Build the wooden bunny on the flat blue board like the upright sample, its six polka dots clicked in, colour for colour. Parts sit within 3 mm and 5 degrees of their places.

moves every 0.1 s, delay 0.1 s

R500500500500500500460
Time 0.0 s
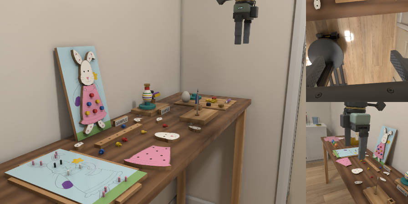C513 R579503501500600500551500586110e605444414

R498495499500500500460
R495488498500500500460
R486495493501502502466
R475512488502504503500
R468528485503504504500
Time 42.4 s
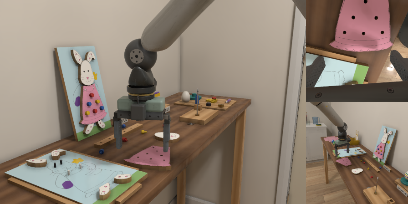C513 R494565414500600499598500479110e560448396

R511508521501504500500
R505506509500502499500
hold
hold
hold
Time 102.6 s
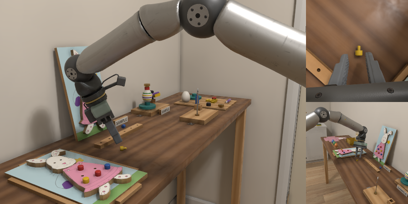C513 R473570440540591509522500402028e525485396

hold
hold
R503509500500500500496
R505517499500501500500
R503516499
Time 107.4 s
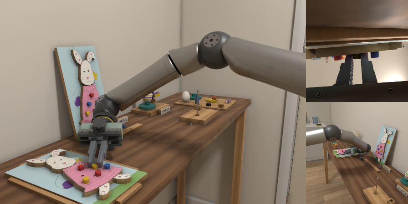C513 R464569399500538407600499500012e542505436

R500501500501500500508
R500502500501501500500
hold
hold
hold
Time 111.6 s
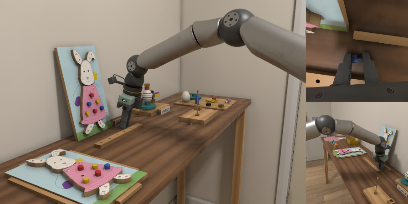C513 R472577493476597508531500595018e557490442

R502485491500498500500
R505483475500494500500
R508487459500491500500
R511494448500488500500
R512502446500487500500e516473490
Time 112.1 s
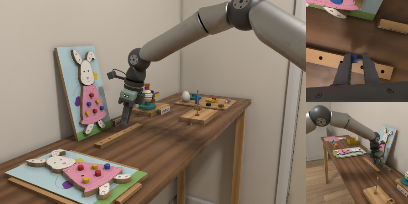C513 R474570479475597506521500598018e561480438

R509509454499489500500
R506513466499492500500
R503514481
R501512492500498500500
R501508498
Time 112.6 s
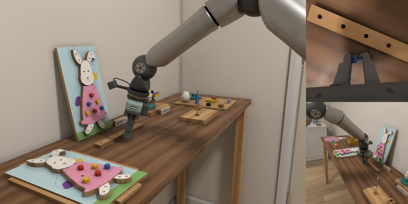C513 R478576460474597502505500600018e566471434

hold
hold
R500500500500500500515
hold
R500500501
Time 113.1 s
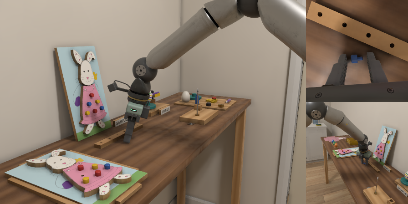C513 R478577460474597501505500600033e565472435

hold
hold
hold
R500493500
R500486500500503500500
R500487498500514502500
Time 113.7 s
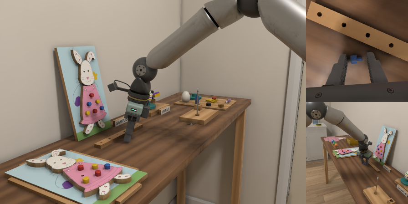C513 R478576460474597501505500600033e566471434

R499491497501525504495
R500494497502533505500
R500495497502536506500
R500496497503537506500
R500497497504537504500
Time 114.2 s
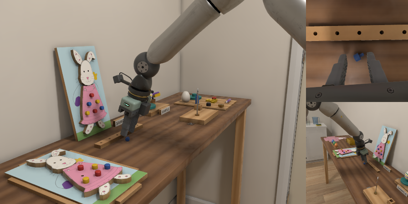C513 R478571459471594517551500586033e561461420

R500497496505537504500
R500497497506537503500
R500497497506537502500e471507459
R500499497506537502500
R500500498505531501500
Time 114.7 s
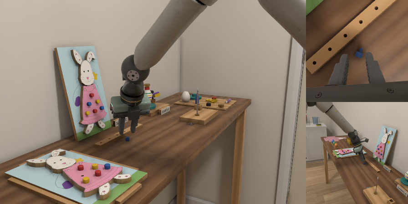C513 R478569457486590542595500532028e545459395

R499501498504523500500
R501502500502512500500
R500501499501504500500
hold
hold
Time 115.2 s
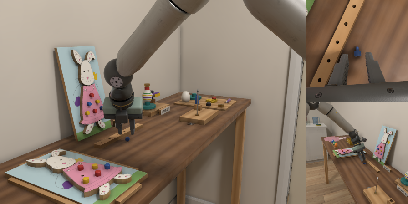C513 R478569457502587550600500496028e537464386

R501509504500501500496
R501517506500502500500
R500517504
R500511501
R500506500500500500500
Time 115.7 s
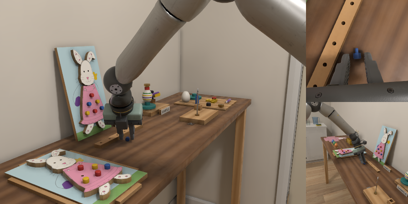C513 R478575458503587550600500494024e534468387

hold
hold
R500500501500500500476
hold
hold
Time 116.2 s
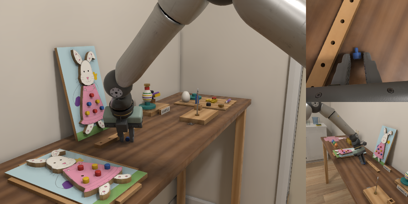C513 R478576458503587550600500494013e533469388

hold
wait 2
R499492496498500500500
R497484489494500500500
R493481475485500501500
R489482460475499501500
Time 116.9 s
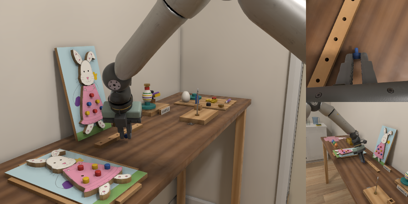C513 R477572455503590544600500494012e535466389

R487483449466499501500
R485485442461499502500
R483487440459499502500
R483488439458498501500
R483491439458498501500
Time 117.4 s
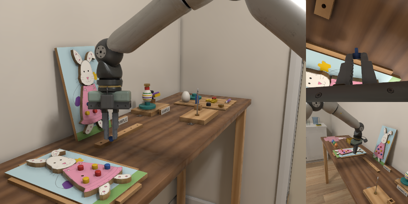C513 R469563425500598479600499496012e544465404

R483494440458499501500
R484497442459499501500
R486501448463499501500
R490506462473500501500
R494509477483500500500
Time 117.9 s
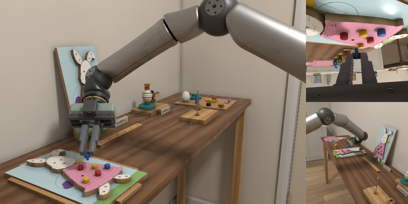C513 R460562395499559419600500499012e539483420

R497507489492500500500
hold
hold
hold
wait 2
R500505500500500499500
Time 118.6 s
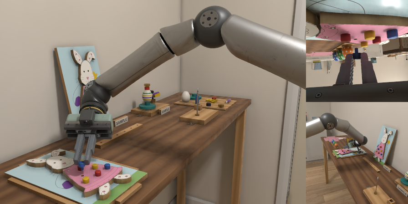C513 R459564390499550413600500499012e536490422

R500509500500500498500
R500509500
R500507500
R499507500e500507504
R499509500e499507503
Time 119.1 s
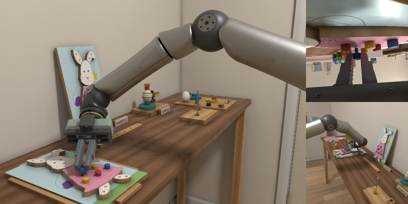C513 R459567390500550413600498499012e535493423

R500511500e498506502
R500512500
R500512500
hold
hold
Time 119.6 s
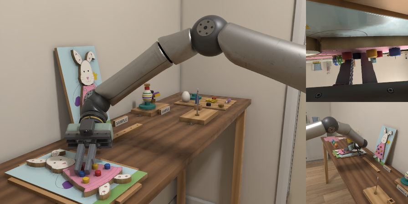C513 R459570390500549413600499499012e535496424

R500505500
R500502500502500499510
R500502500502500499508
R500502500
hold
hold
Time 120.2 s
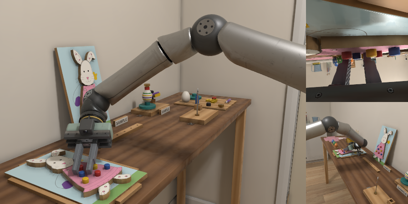C513 R459570390500550413600498499020e535495424

R500502501500500500500
hold
hold
hold
R500495500
R500487500
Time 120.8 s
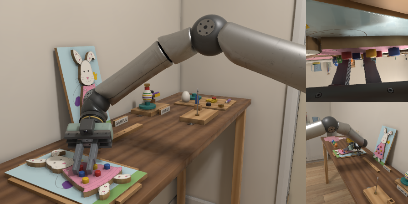C513 R459570391500550413600499499020e535495424

R500478502503500500500
R500473506506500500540
R500465512511500500540
R500460517516500500540
R500460519519500500540
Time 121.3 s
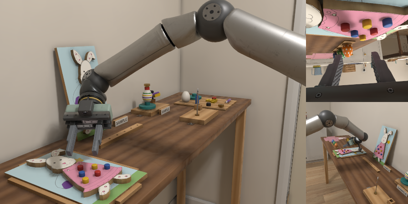C513 R459557394500558418600498499061e538484420

R500466519520499500539
R500480516516499500500
R499493511510500500500
R499500506505500500500
hold
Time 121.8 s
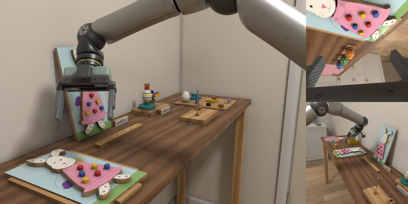C513 R459542403500580440600499499110e542471411

hold
hold
hold
hold
hold
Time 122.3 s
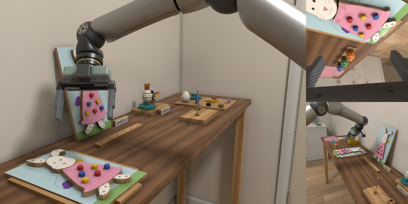C513 R459542403501581441600499499110e541471411

hold
hold
hold
hold
hold
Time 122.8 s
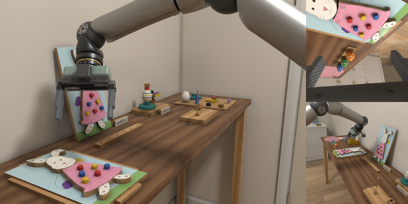C513 R459542403501581441600499499110e541471411

done
